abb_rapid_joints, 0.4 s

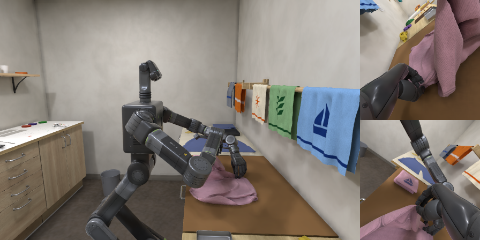R joints 57 28 -64 111 76 -56 -14, 372 67 966, 2 26 -96, 9 96 27, 0, tips 14 44 122, 21 57 125, 4 57 124, -13 53 122, -28 55 109. L joints 63 34 -78 73 104 -49 -57, 522 102 818, 2 -10 -99, -21 97 -10, 0, tips 17 -42 122, 22 -57 125, 3 -57 125, -12 -52 122, -28 -53 109. Torso joints 323. Base. Camera 253 -1152 1390, -6 98 -18, 100 6 -1
T_ROB_R: MoveAbsJ [57.3,27.7,-63.9,111.5,75.9,-56.4,-13.8], vmax, fine, tool0;
T_ROB_R: g_MoveTo 0.0;
T_ROB_R: Set_thumb [14.1,44.2,122.0];
T_ROB_R: Set_index [20.7,57.0,125.1];
T_ROB_R: Set_middle [3.9,56.7,124.4];
T_ROB_R: Set_ring [-12.7,53.3,122.0];
T_ROB_R: Set_little [-28.1,54.8,109.2];
T_ROB_L: MoveAbsJ [62.5,34.4,-78.5,72.7,104.2,-48.6,-56.7], vmax, fine, tool0;
T_ROB_L: g_MoveTo 0.0;
T_ROB_L: Set_thumb [16.7,-41.7,122.4];
T_ROB_L: Set_index [21.7,-56.8,125.0];
T_ROB_L: Set_middle [3.5,-56.7,125.2];
T_ROB_L: Set_ring [-12.1,-51.9,121.9];
T_ROB_L: Set_little [-28.0,-53.4,109.1];
Set_torso [322.6];
Set_base [0.0,0.0,0.0];

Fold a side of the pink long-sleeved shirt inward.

T_ROB_R: MoveAbsJ [53.9,31.6,-62.9,113.1,77.5,-53.1,-18.1], vmax, fine, tool0;
T_ROB_R: Set_thumb [16.0,50.9,119.3];
T_ROB_R: Set_index [20.4,49.8,122.6];
T_ROB_R: Set_middle [4.1,55.6,123.6];
T_ROB_R: Set_ring [-12.7,53.2,122.1];
T_ROB_R: Set_little [-28.0,54.8,109.2];
T_ROB_L: MoveAbsJ [66.9,34.7,-80.2,76.1,100.4,-50.6,-47.8], vmax, fine, tool0;
T_ROB_L: g_MoveTo 0.5;
T_ROB_L: Set_thumb [16.4,-49.7,119.4];
T_ROB_L: Set_index [21.0,-48.9,122.0];
T_ROB_L: Set_middle [3.8,-53.4,123.8];
T_ROB_L: Set_ring [-12.1,-51.8,121.9];
T_ROB_L: Set_little [-27.9,-53.4,109.1];
Set_base [0.1,0.0,0.0];
